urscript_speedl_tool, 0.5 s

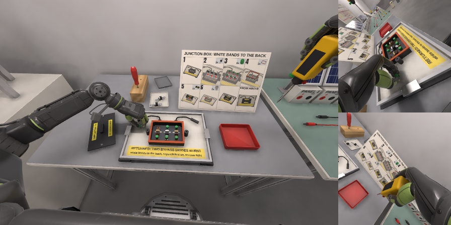R 405 149 328, 0 100 0, -28 0 96, 36, tips 16 20 124, 22 71 126, 4 72 125, -13 67 121, -28 67 109. L -138 463 330, 6 100 1, -100 6 5, 4, tips 15 -37 124, 24 -56 125, 6 -55 125, -10 -43 55, -22 -42 51. Base. Head 4 48. Camera 480, 0 75 66, 100 0 0

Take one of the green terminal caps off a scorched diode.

speedl(in_tool([0.000, 0.000, 0.000, 0.00, 0.00, 0.00]), a=5) # right
rq_move(199) # right
set_thumb([0.000, 0.000, 0.000]) # right
set_index([0.000, 0.000, 0.000]) # right
set_middle([0.000, 0.000, 0.000]) # right
set_ring([0.000, 0.000, 0.000]) # right
set_little([0.000, 0.000, 0.000]) # right
speedl(in_tool([0.000, 0.000, 0.000, 0.00, 0.00, 0.00]), a=5) # left
rq_move(221) # left
set_thumb([-0.002, 0.034, 0.009]) # left
set_index([0.004, -0.021, 0.005]) # left
set_middle([0.001, -0.019, 0.005]) # left
set_ring([0.000, 0.000, 0.000]) # left
set_little([0.000, 0.000, 0.000]) # left
set_base([0.000, 0.000, 0.000])
set_head([0.00, 0.00])
